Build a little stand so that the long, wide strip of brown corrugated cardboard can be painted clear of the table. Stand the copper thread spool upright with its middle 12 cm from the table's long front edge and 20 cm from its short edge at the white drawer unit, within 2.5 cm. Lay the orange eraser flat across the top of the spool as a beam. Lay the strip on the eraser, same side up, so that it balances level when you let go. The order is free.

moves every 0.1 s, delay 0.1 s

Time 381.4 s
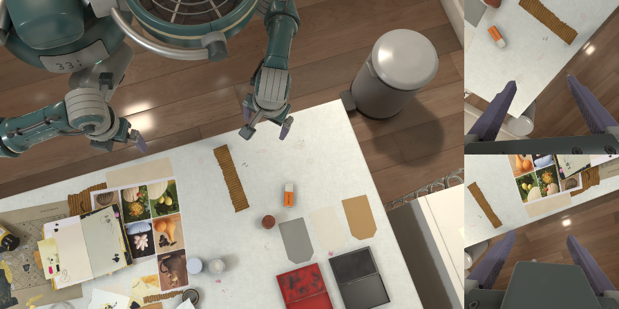C573 R445740327503600502402503518080e390698319 L521761342500600498413501550080e524713398

hold
L500502495498498500500
L501506488495495501500
L502510479492491501500
L503513472489488502500
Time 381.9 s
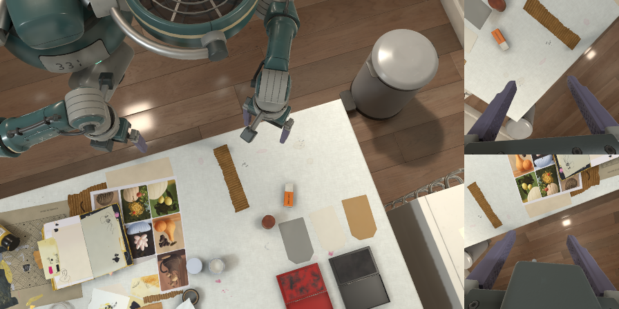C573 R445740327503600502402503518080e390698319 L522763338500600492410503544080e524715397

L503515468487486502500
L503515467486485502500
L503515466486485502500
L503514466486486502500
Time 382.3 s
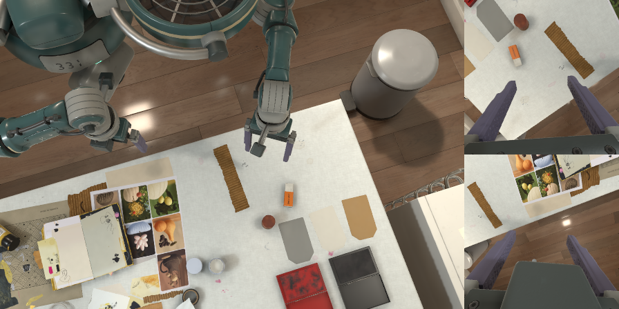C573 R445740327503600502402503518080e390698319 L522769325500597475403506525080e523718395

L504514466486486502500
L504514467486485502500
L504514467486485502500
L504514467486485502500
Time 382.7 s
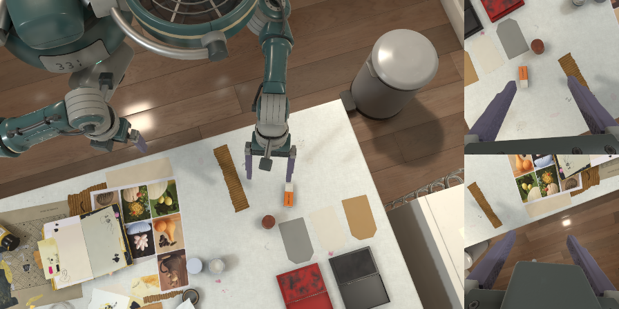C573 R445740327503600502402503518080e390698319 L524775312504591458400506504080e521723393

L504514467486486502500
L505514467486486502500
L505512471488487501500
L503509478491490501500
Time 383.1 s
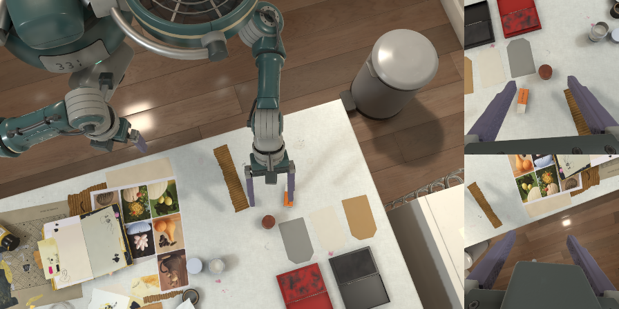C573 R445740327503600502402503518080e390698319 L525780300509583445401502486080e518728389

L502506487494493500500
L501502494497497500500
hold
hold
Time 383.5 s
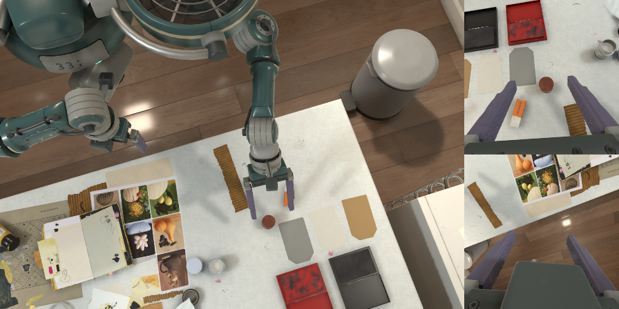C573 R445740327503600502402503518080e390698319 L526782295513579440402500478080e515732387

hold
R500501500 L500501501
R500506500e500506500 L500506501e500506501
R500513500e500514500 L500514500e500514500
R500519500e500519500 L500519500e500519500
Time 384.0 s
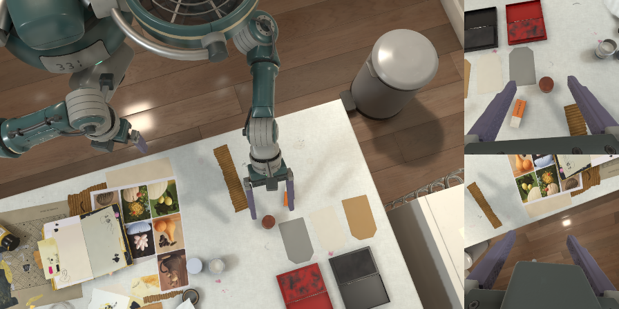C573 R445742327503600502402503518080e390699319 L526784296513579440402500478080e515732387

R500518500e500518500 L500518500e501518500
R500511500e500511500 L500511500e501511500
Le500505500
hold
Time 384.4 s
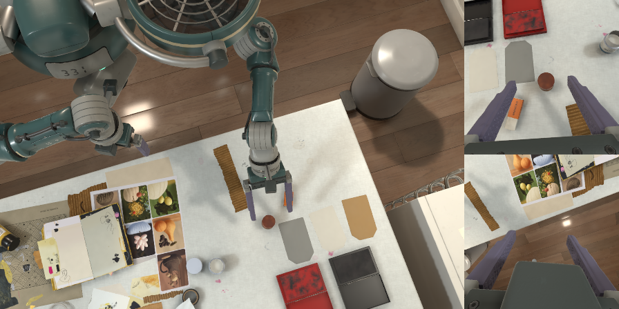C573 R445748327503600502402503518080e390705319 L526790296513579440402500478080e515739387

hold
hold
L499511493500500500474
L497522486
L496529487
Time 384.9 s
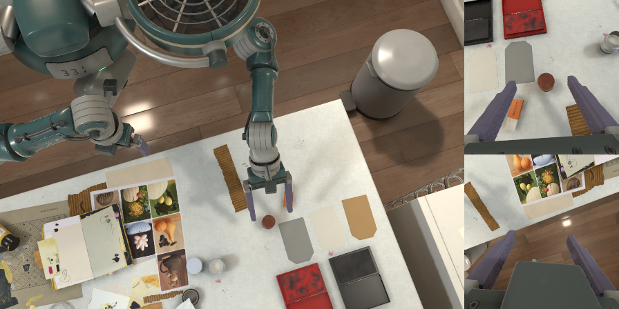C573 R445748327503600502402503518080e390705319 L526792294513579440402500478080e513741384

L498530493
L500525499500500499500
L500516499
L500506499
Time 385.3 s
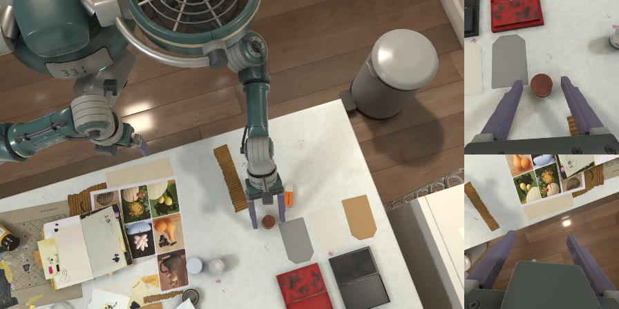C573 R445748327503600502402502518080e390705319 L525803291513579440402500478054e509744381

hold
hold
L500500501500500500473
hold
hold
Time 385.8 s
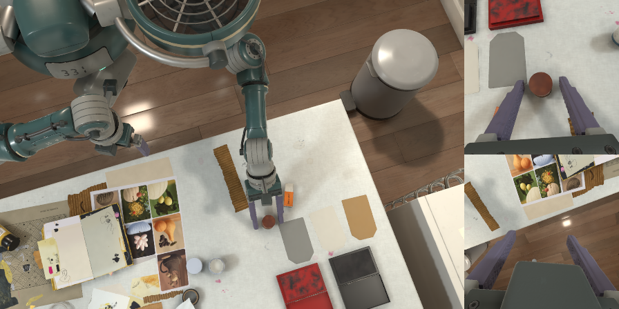C573 R445748327503600502402503518080e390705319 L525804291514579440402500478054e509745381

hold
hold
hold
L501499500
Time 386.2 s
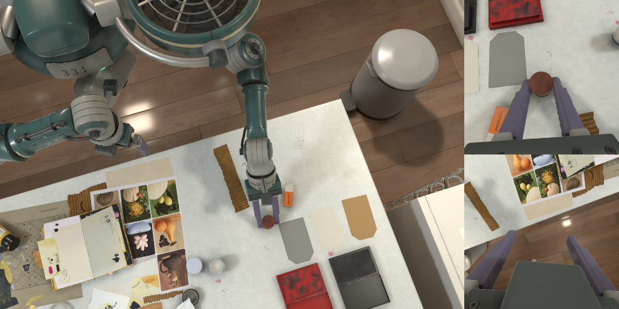C573 R445748327503600502402503518080e390705319 L525804291514579440402500478032e509745381

L501491502
L502482506500499500493
L506479520
L511483534500499500500
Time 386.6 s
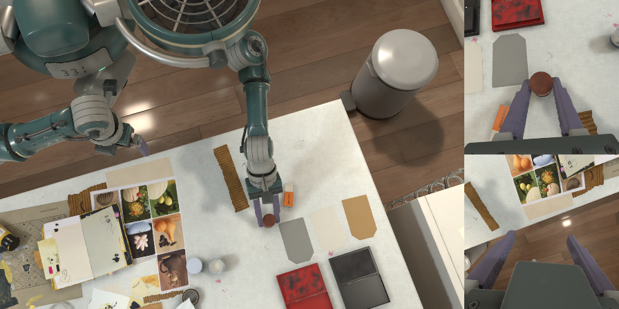C573 R445748327503600502402503518080e390705319 L525799293514579440403500477032e512743385

L514489545
L515494548500499500500
L515498548
L515501548500499501504
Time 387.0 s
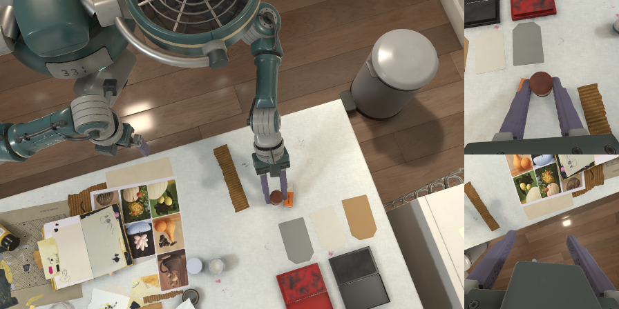C573 R445748327503600502402503518080e390705319 L530795308515578440403501476032e518738398

L516503548500499501500
L515506545
L512510537501499500500
L508513527
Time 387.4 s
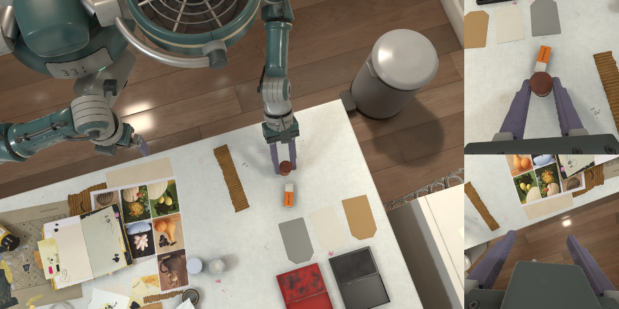C573 R445748327503600502402503518080e390705319 L537796327515578440403500475032e523725413

L504514514
L502513506
hold
L500503500
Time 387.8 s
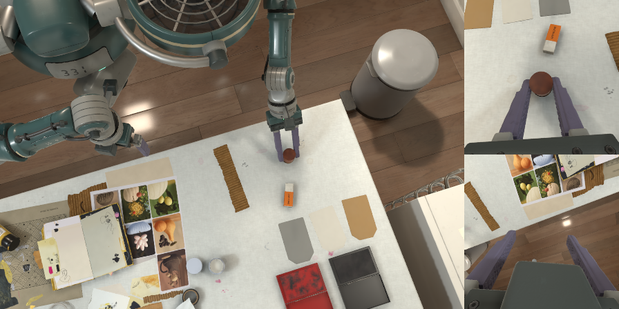C573 R445748327503600502402503518080e390705319 L539801334516579441403500475032e523723415

hold
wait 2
L500501499
L500503499
L500504500
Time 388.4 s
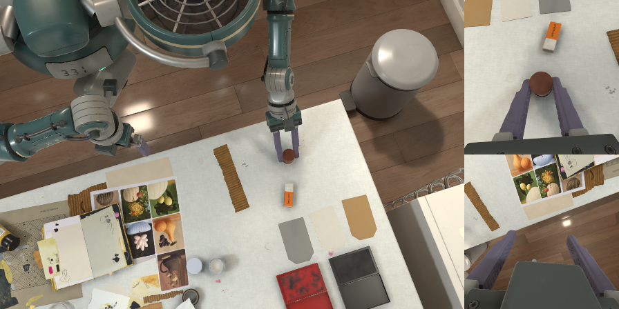C573 R445748327503600502402503518080e390705319 L539802334516579441403500475032e523724415

L500503500
L500503500
hold
hold
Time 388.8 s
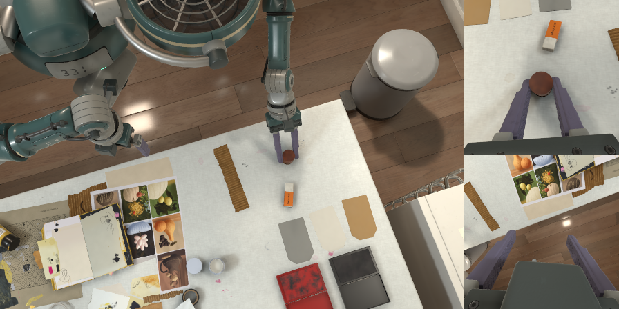C573 R445748327503600502402503518080e390705319 L539803334516579441403500475032e523725415

hold
L500501500500500500524
hold
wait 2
L500500500
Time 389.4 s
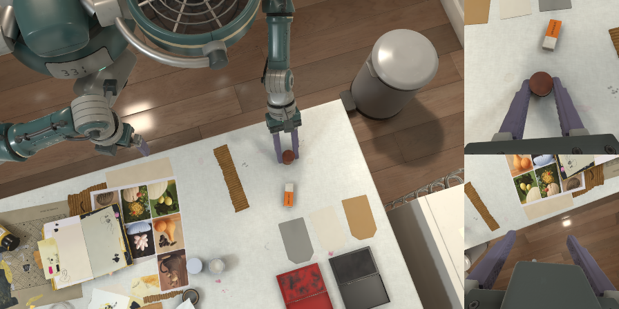C573 R445748327503600502402503518080e390705319 L539804334516579441403500475037e523725415

hold
hold
hold
L500495500
L500486500
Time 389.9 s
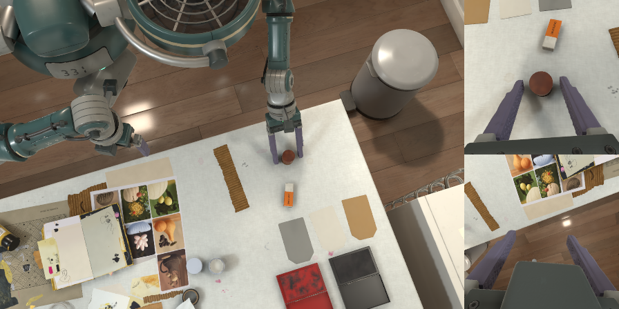C573 R445748327503600502402503518080e390705319 L539804334516579441403500475056e523725415

L500475497500502500500
L500466490500505500500
L501469481500509500500
L500482473500513500500
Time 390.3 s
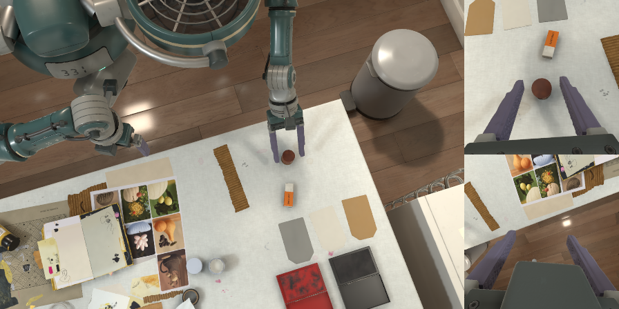C573 R445748327503600502402503518080e390705319 L539793331514579440402501479056e524719415

L500498467500516500500
L499508462500517500500
L499512464499516500500
L499513471500513500500
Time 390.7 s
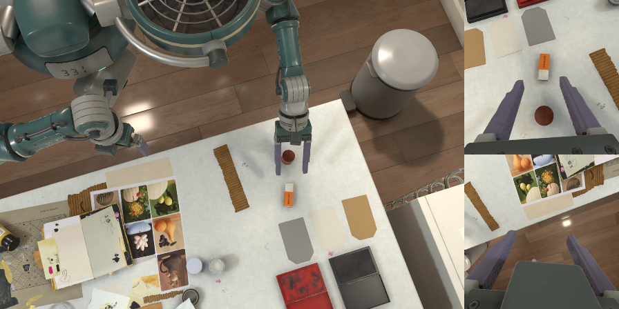C573 R445748327503600502402503518080e390705319 L539793318500579439400500500056e521733404

L500511483500508499500
L500506492
hold
hold
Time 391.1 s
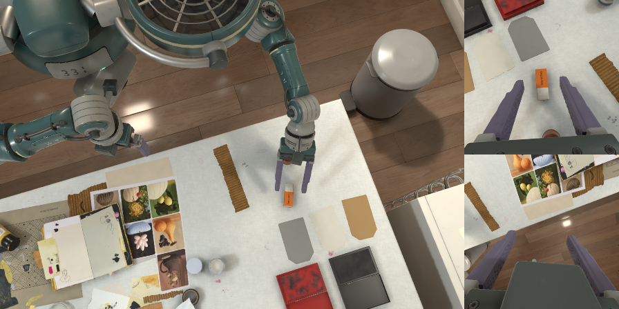C573 R445748327503600502402503518080e390705319 L539796312494579439400500509056e519736397

hold
L500513496500500500484
L499525492
L498525491
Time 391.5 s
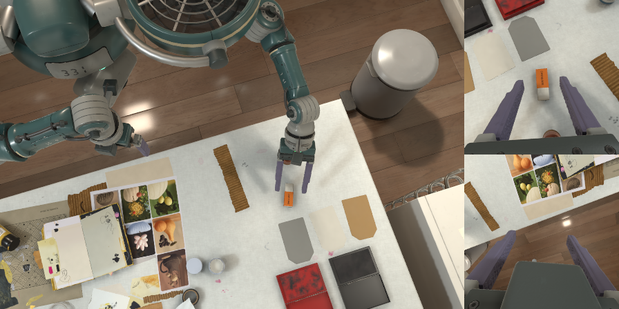C573 R445748327503600502402503518080e390705319 L539797311495579439400500509056e519737397

L499516495
L501507498
hold
hold
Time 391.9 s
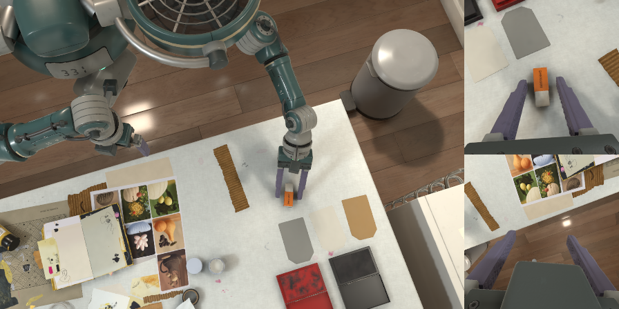C573 R445748327503600502402503518080e390705319 L538805309494579439400500509040e516741392

hold
hold
hold
L500500500500500500476
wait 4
